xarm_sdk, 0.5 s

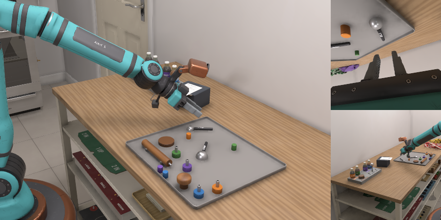R 759 -131 79, 74 -27 -62, 34 94 0, 28. Base. Camera 275 -1255 680, 28 86 -44, 95 -31 0
arm.set_servo_cartesian([759.1, -130.5, 79.2, 179.8, 51.9, 159.9])
arm.set_gripper_position(218)
base.move(0.0, 0.0, 0.0)

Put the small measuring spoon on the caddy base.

arm.set_servo_cartesian([759.8, -134.1, 70.6, 179.8, 51.9, 160.3])
